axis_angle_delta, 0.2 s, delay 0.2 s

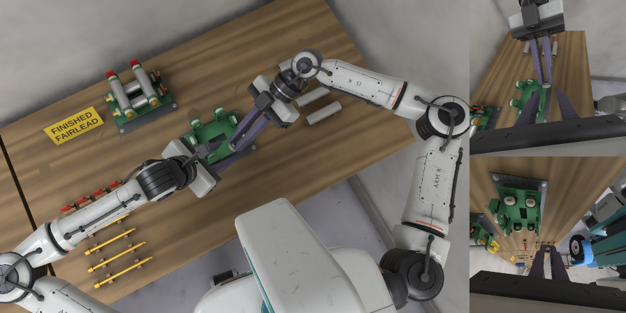R 443 -30 178, -30 73 -62, -95 -24 19, 14. L 424 12 187, 24 -56 -79, -92 -39 0, 42. Base. Camera 187 57 1128, 23 -7 -97, -32 -95 -1

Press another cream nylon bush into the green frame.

right position: 0.0 0.0 0.0; rotation: -0.92 -0.38 0.10 0.1; gripper: 0.0
left position: 0.2 -0.3 0.0; rotation: -0.10 -0.79 -0.60 0.2
base: 0.0 0.0 0.0
